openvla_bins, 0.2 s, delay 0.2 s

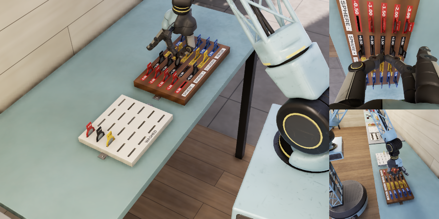R 47 -209 1533, -4 68 73, -85 -41 34, 0, tips 0 -12 175, 30 101 175, 0 10 178, -30 101 175. Camera 996, -4 -73 -69

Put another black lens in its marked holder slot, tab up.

128 133 133 128 128 128 0 128 128 128 128 128 128 128 128 128 128 128 128
